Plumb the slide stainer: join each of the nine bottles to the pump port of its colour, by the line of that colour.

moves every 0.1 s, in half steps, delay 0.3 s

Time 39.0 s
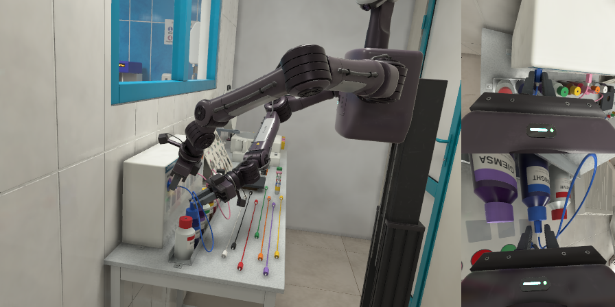C513 R478604509420542456548501412031e553533604 L463591509464584540516463592022e542497439

R523490513 L512478491498498498500
R546476525e496480536 L523454481498494498500
R566466536508496496500e495466556 L539444474496482498500
R579458544515492489500e500458570 L552450471494470496500
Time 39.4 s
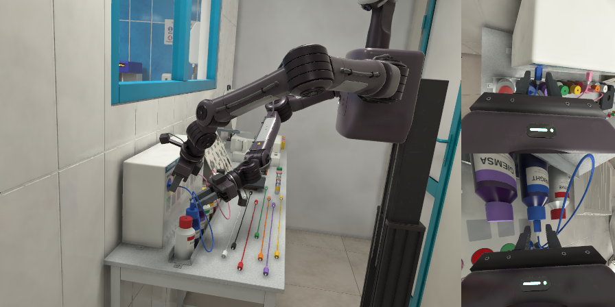C513 R481603510420542456548501413031e553533606 L465589508464585539515464592031e543496438

R581458548521490485500e506458574 L561466473492466494500
R577464552525488483500e512462571 L565482474492464494500
R569472560527486480500e520468569 L567492476492464494500
R562480569527484480500e523470561 L569498476492464494500
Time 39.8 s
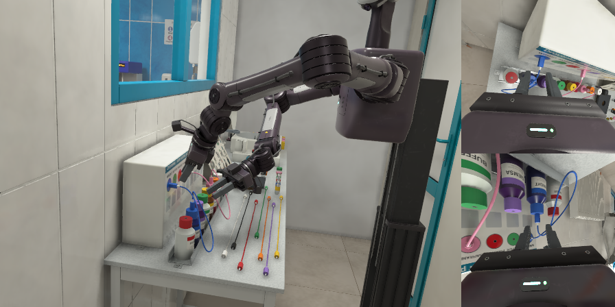C513 R494596517424549457552505415031e552526616 L473579503460586531499466594031e549492432

R557492579527484478500e523468557 L571500478492466494500
R549502587529486478492e521468549 L575504480492466494492
R539508592529486480500e520466541 L573508486492464494500
R531514592529486480500e518466535 L571514488492464492500
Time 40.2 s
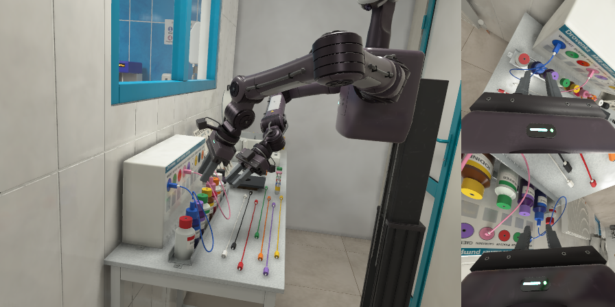C513 R509591531437567461562513423031e556518632 L487578497457589514473472592031e554491427

R529518595529486478500e518470531 L570522494492464492500
R527518597529486478500e518472527 L568530500492464494500
R529518596529486478500e513468523 L565540508492464494500
R531518594527486478500 L559544515494464494500
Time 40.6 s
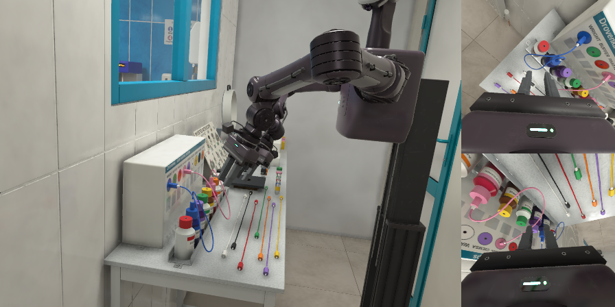C513 R517593553454584472574519435023e562509643 L505581494460592496445480581023e551490431

R529516595527486480500 L551550517494464494500e439504590
R529516595529486480500 L545556519492464494500e440492606
R529516593529486480500 L539558518492464494500e450504605
R529516593529488480500 L533562514492462494500
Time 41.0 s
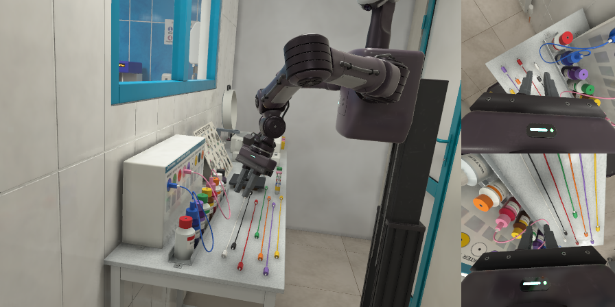C513 R523597571468593484582519446023e565505648 L516590496466593483427486567023e542492440

R529516593529488480500 L526568507494462494500
R529518589527486478500 L522570503494464494500
R525522587527486480500e494490496 L514570497494466494500
R521528587529486480500 L506572494494468494500
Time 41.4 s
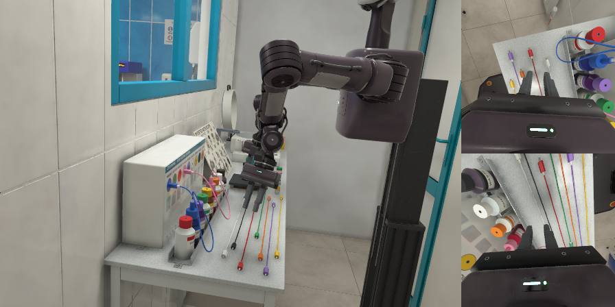C513 R529601591483598502589517459023e568501650 L524603499477592468411493545023e531494462

R511542582529486480500 L496582492496474496500
R502556574527486480500 L482588493498484498500
R489566561527486480500 L452568499
R479572547525486483500 L426540504500500500500
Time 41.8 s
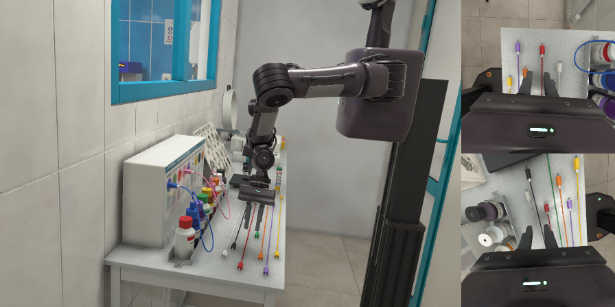C513 R533607611497598522595509472023e567499650 L526620499490591459402499521023e529507471

R476566531516492491500 L422516508
R481552517508496498500 L440504509
R490528507 L470498506
hold
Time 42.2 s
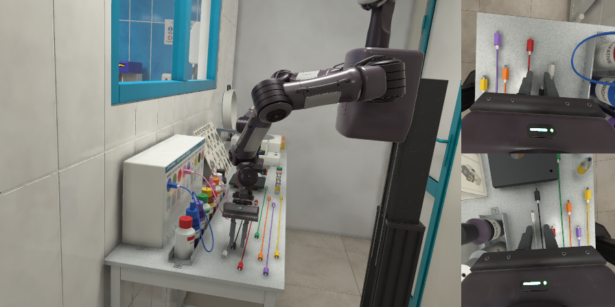C513 R530622624507591540598500482023e559507640 L513633499493590458401500516023e530517477

L502496500
hold
hold
hold
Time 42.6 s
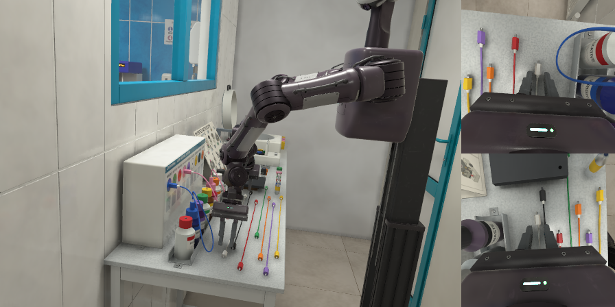C513 R528627625507591542599500483023e557512636 L507633500493591458401500516023e530517480

hold
R502496498
R502496498
hold
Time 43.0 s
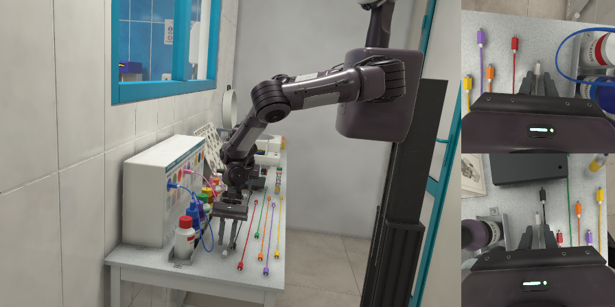C513 R527627625507591542599500483023e557512636 L507633500493591458401500516023e530517480

hold
R502516508 L502502494
R503532516 L501506490
R505540518500498500500 L501512490
R505540518e508532500 L501516490
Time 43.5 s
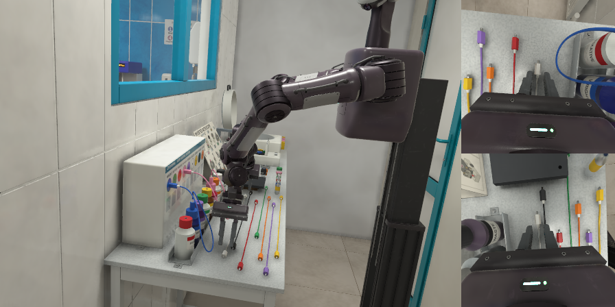C513 R527627625507591542599500483023e557512636 L507633500493591458401500516023e530517480

R505532516e508530500 L501518490
R505522512 L499518490
R502512506 L500512492
R502506502 L502506496
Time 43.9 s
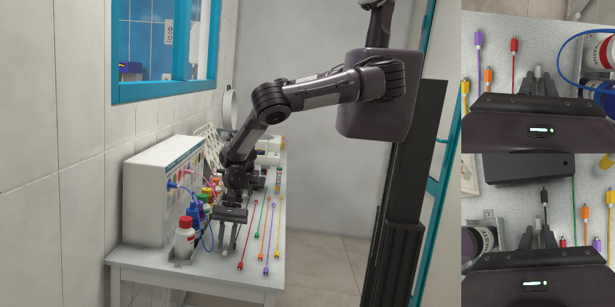C513 R528635629507591542599500484023e558518636 L507636498493591458401500516023e530519480

L502502498
hold
R502506502500500500477 L500500500500498500477
hold
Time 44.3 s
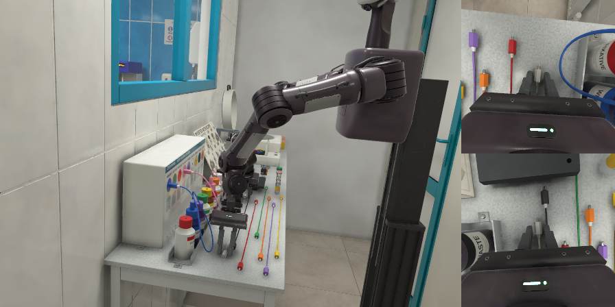C513 R528638630507591542599500484023e559520635 L507639496493591458401500516023e531521480

L500500502500500500500
hold
hold
L500500500
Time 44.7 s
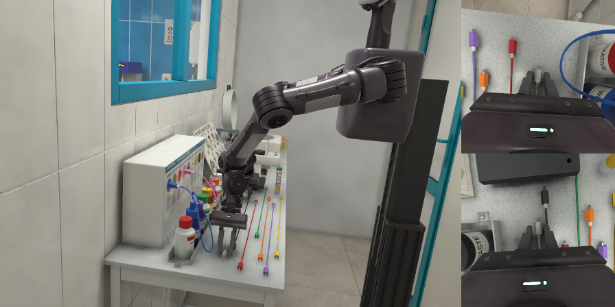C513 R528638630507591542599499484023e559520635 L507639496493591458401500516023e531521480

hold
hold
R504478496498500504500 L504476502
R508450492496502506500 L510452505500502502500
R515438485489510513500 L521434509504512504500
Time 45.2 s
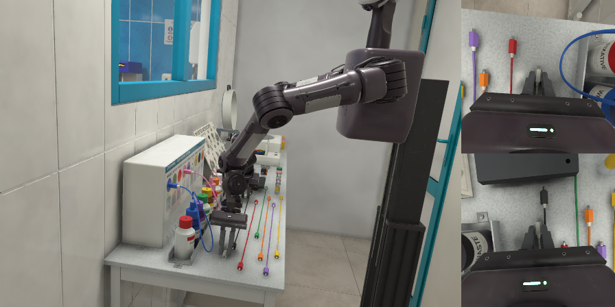C513 R528638631508591542599499484014e559520635 L507639497493591458401500516014e531521480

R521438479481516519500 L532424506506522504500
R523440477479520523500 L533420512508528506500e496438462
R517444477477520523500 L527426523508530506500
R509446481477520523500 L516432533508530506500
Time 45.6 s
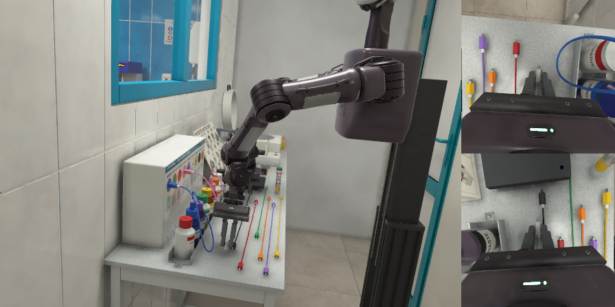C513 R529630629504593538598503481014e562514642 L509631498490591460402498520014e529515475

R501446486477520523500 L506434542508530506500
R497446488477520523500 L501436546508530506500
R495444490477520521500e566476538 L499438548510530507500
R494442492477518523500 L497440550510530507500
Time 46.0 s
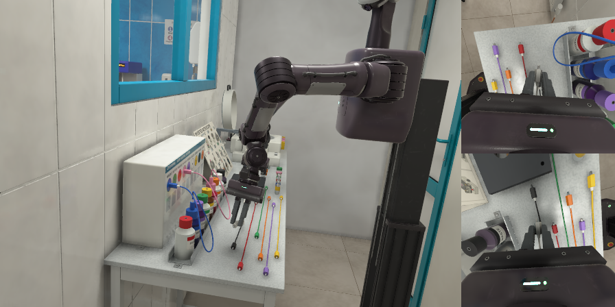C513 R533618624492597522592516465014e576507657 L514614503478593469409492541014e529502468

R492444492479518523500 L495440552508530508500e502462502
R488444495479520523500 L493444556508530508500e502464504
R484444495477520523500 L491448559510530505500e504468500
R482446493477518523500 L485454561510532505500
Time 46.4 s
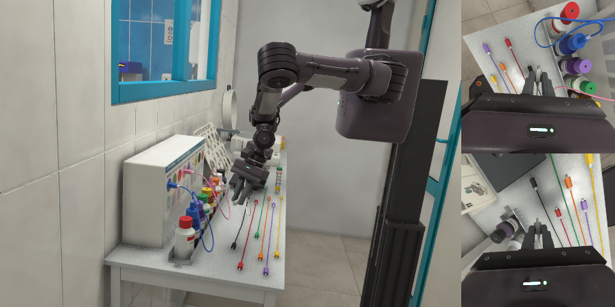C513 R532606622477597507582524448014e592502666 L513600514468593482421484560014e530494466

R477448491477518523500 L482458563510532507500
R471452490477520523500 L482466567510530507500
R465456488477520523500 L478472569510530507500
R459464486479520523500 L474480572510530507500
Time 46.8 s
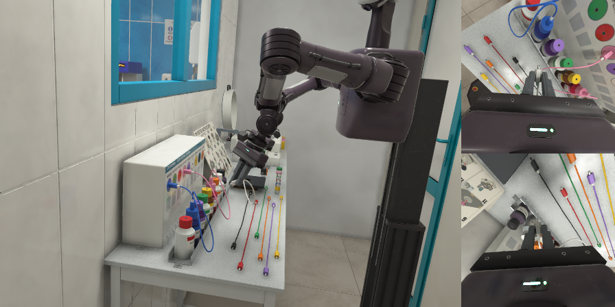C513 R527592621458591495567527431014e611500670 L510588529460592499441475577014e531486466

R455472484479520523500 L474486572510530507500e497498516
R451484483477518523500 L472492572510530505500
R449492481477518525500 L470494572510530505500
R449498481477520525500 L470496572510532507500
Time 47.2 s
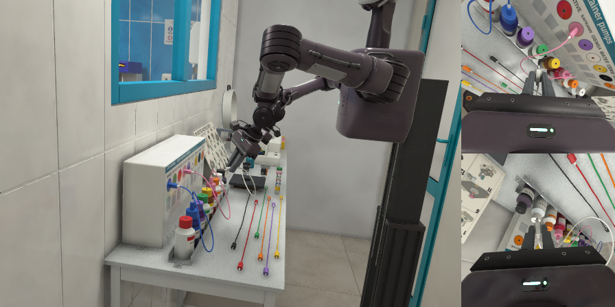C513 R520584619444582489553525419014e616501671 L505582543457589513459467585014e530485468

R449506481477520523500 L470498570510532507500
R451516483479520523500 L466504566510530507500
R455526486479520523500 L459512560510530507500e494518528
R465538490477520523500e443534485 L453524549510530507500
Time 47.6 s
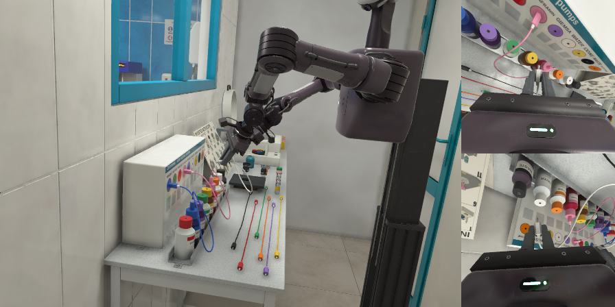C513 R509582616428568485536518408014e613503670 L498581559458586530481460590014e529486472

R474548493479518523500 L448532535510528505500
R482552497485514519500 L455534519508520504500
R490548499491510513500 L464530506504512504500
R498528498 L482518501
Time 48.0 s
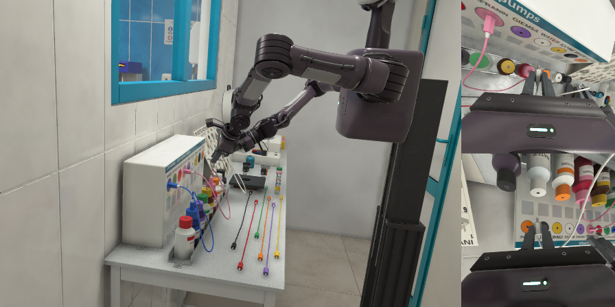C513 R498588613416552487519506402014e603509668 L489584573462581545504453588014e528490477

hold
R504498498
R502498498500500500500
hold
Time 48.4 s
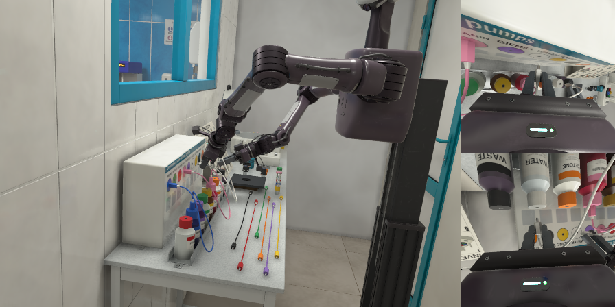C513 R495598613410543490511500401014e595517664 L481591577465578552515450585014e527496480

hold
R502498496 L500500494
hold
hold
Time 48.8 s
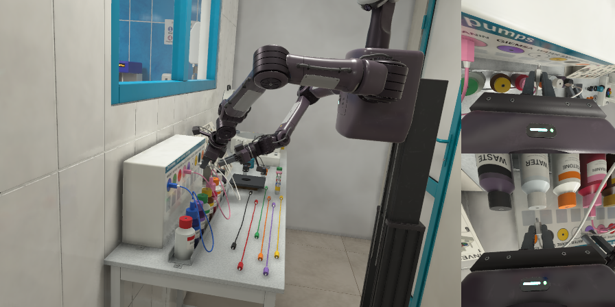C513 R495598613410543490511500401014e595517664 L481591577465578551515450586014e527496480

R502498496
hold
R502498498
hold
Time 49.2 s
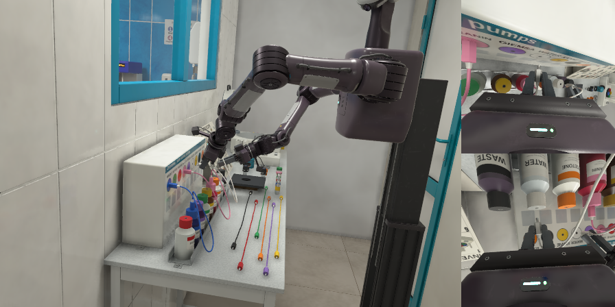C513 R495598613410543490511499401014e595517664 L481591576465578551515450586014e527496479

R502504498498500500500 L498498498
R502514498 L488496501
R504520498498500500500 L484496501500502500500
R504518498 L486498501
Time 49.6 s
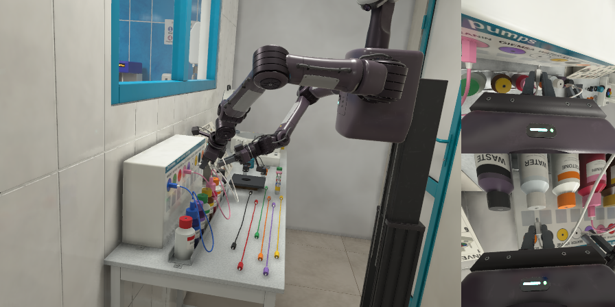C513 R495598613410543490511499401014e595517664 L481591576465578551515450586014e527496479

R502512498 L488498499
R502512498 L488498499
R504516498500500498500 L490498499
R506526502502500494500e484502493 L492500498
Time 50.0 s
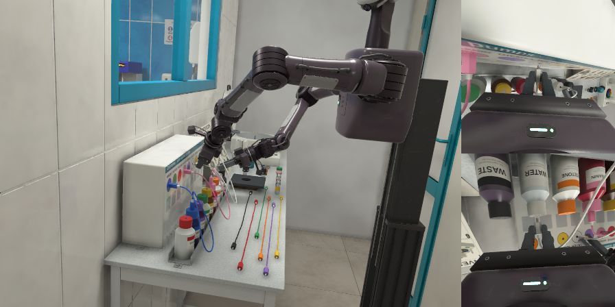C513 R495602613410543489511498401014e593520663 L477591577466579552515450586014e527497481

R508536502503500490500e486504493
R510548503503498486500e490508493 L490502499
R512552505
R512546505503500486500 L490502501
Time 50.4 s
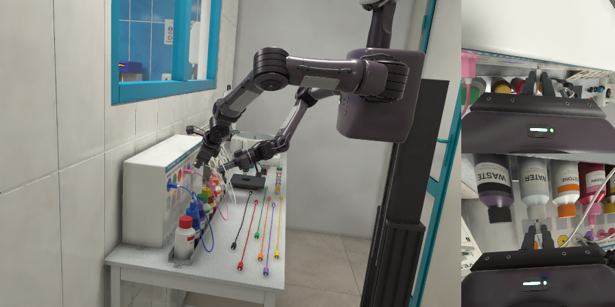C513 R495604613410542489511498401014e592520662 L476591577466579552515450585014e527497482

R512548505
hold
R508540504501500488500 L482500499500496502500
R502526502502500492500 L470498498500494504500
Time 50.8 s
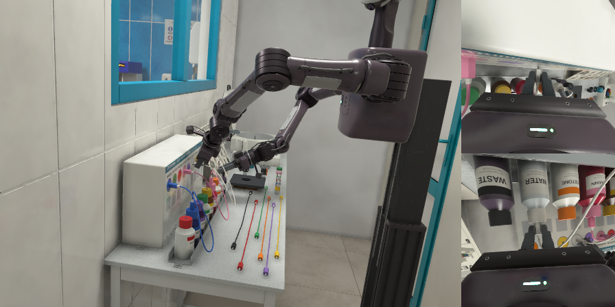C513 R495605613410542489511498401014e591521661 L476591577466578552516450585014e527498483

R496514500502500494500 L456496496500494506500
R492508500500500496500 L444494495502492508500
R490506501500500498500 L440492495
L440492495
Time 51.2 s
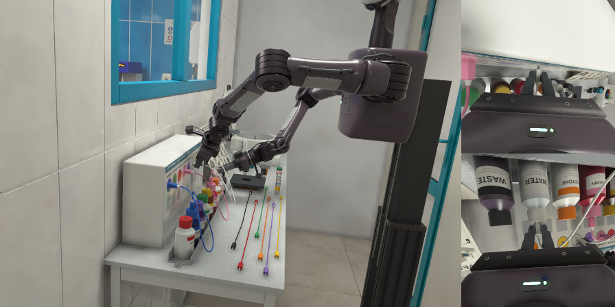C513 R495605613410542489511498401014e591522661 L475591577466578552515450585014e527498483

R490506501
hold
R492504500 L456494494501492510500
R498502500 L474494495500496508500
R500498498500500500500 L490496497500498504500
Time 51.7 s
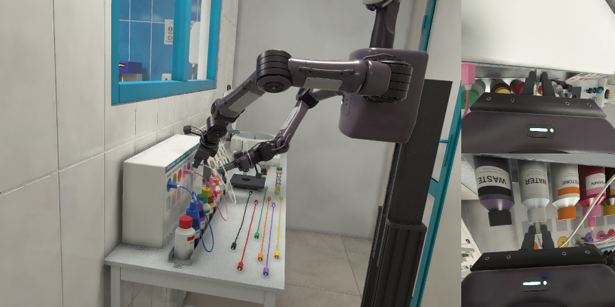C513 R495605613410542489511498401014e591522661 L474591577467578552515450585014e527499484

R502494498500500502500 L502498496500500502500
R502492498 L506498496e500494502
L506498496
hold
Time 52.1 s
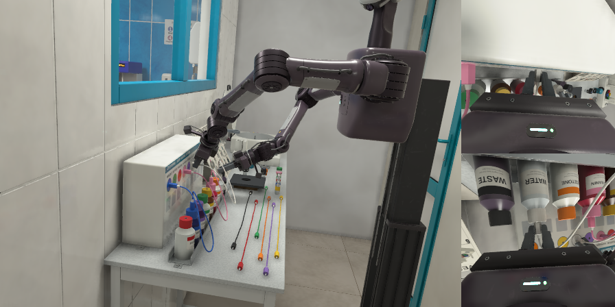C513 R495605613410543488512497401014e592521662 L474591577466579552515450585014e527498483

hold
R502492498500500502517 L506498496500500500517
hold
hold
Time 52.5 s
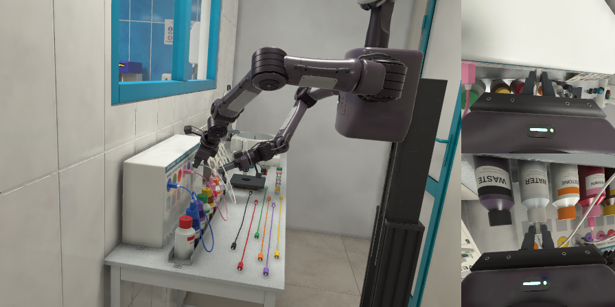C513 R495605613410543488512497401014e592521662 L474591577466578552515450585014e527497482

hold
hold
hold
R514496499 L506490494
